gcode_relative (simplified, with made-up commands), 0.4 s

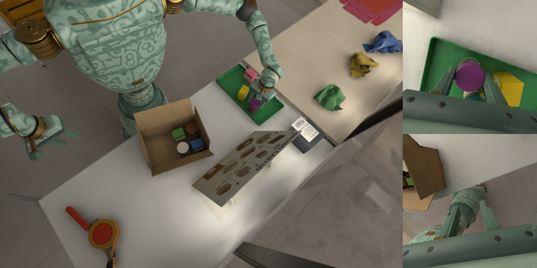R 358 -317 1042, 1 26 -97, -1 -97 -26, 40. L 472 472 825, 4 -13 -99, -96 -27 0, 53. Base. Camera 811 -87 1765, -32 23 -92, 50 86 5

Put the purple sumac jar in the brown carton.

T2 G91 G1 X0.7 Y0.1 Z13.3 A0.0 B0.0 C0.0 S52.6
